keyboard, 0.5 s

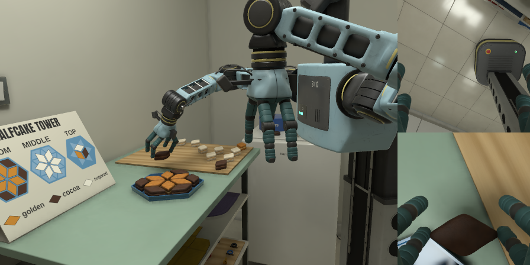R -166 325 1220, -34 87 35, 71 -1 70, 69, tips 19 -43 131, 19 42 131, -19 44 131, -19 -44 131. L 120 148 566, 0 100 0, -12 0 99, 112, tips 19 66 131, 19 -66 131, -19 -66 131, -19 66 131. Base. Camera 419, -1 21 98, 100 4 0

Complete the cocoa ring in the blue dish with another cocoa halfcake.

R> a13 f19 s58 e6 middle 0 -1 0 ring 0 1 0 L> s1
